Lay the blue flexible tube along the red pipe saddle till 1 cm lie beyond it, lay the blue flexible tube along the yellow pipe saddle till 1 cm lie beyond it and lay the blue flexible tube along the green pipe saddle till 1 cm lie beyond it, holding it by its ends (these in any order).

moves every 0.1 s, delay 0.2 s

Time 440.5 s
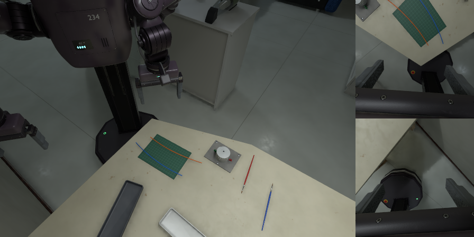C552 R386633322500600501402500479110e329547368 L482626368500600500402500478110e527544427

B505476518
B503486510
hold
hold
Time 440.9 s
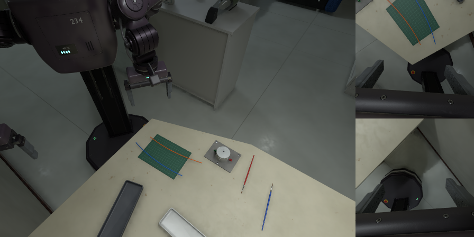C552 R383633316500600501404500473110e324546358 L476626367500600500404500472110e518544430

hold
hold
hold
R502500503500492500460 L500499498500498500460
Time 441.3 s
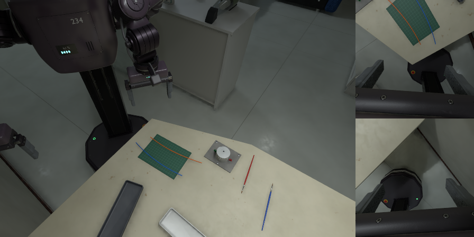C552 R384632316500600500404500473110e324546359 L477626368500600500404500472110e518544429

R506500505500484500460 L502500496500496500460
R509499507500481500460 L504500495500496500460
R509499507500481500460 L504500495500496500500
R509500507500481500460 L504501494500496500460
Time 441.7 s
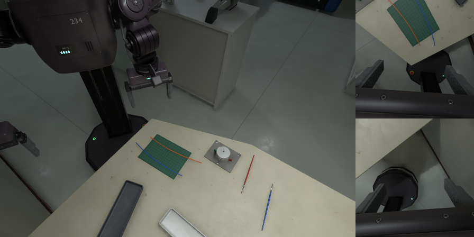C552 R386633317500600501411500455090e325546358 L478626366500600500405500468096e517544428

R510500508500482500460e510495500 L504501493500496500460
R511501509500482500460e511494500 L504502492499496500460
R512501509500481500465 L505502492499496500474
R513501509500481500500 L505503493500496499500
